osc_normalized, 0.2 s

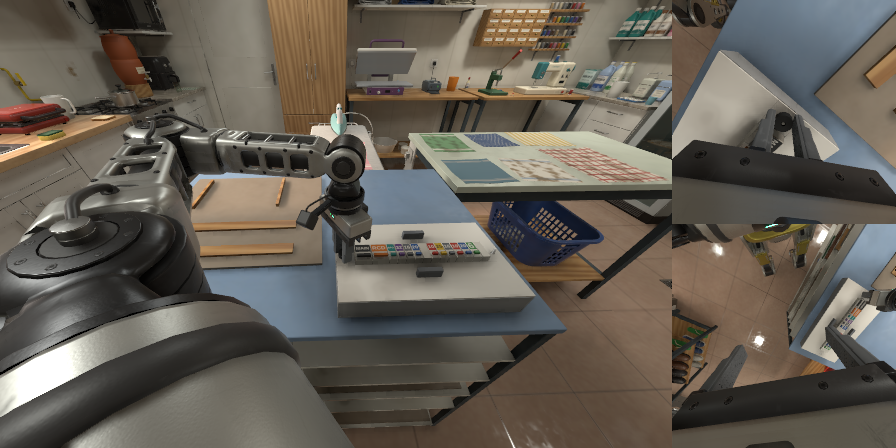R 279 -42 443, 0 0 -100, 0 100 0, 110. L 332 304 78, 0 0 -100, 20 98 0, 24. Base. Head 48 39. Camera 97 64 427, 52 58 -63, 74 -67 0

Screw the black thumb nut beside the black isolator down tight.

[0.000, 0.000, 0.000, 0.000, 0.000, 0.000, -1.00, 0.007, 0.007, -0.001, 0.001, 0.000, -0.692, 0.64, 0.000, 0.000, 0.000, 0.000, 0.000]
